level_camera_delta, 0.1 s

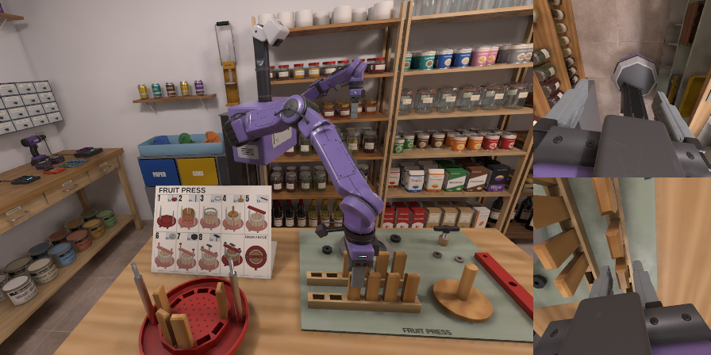R 194 509 491, 1 100 -1, -10 0 -99, 32. L 424 244 1288, 0 100 0, -29 0 -96, 94. Base. Camera 625, -3 40 92, 100 7 0

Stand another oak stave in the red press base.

R499500500500500500468 B500500500
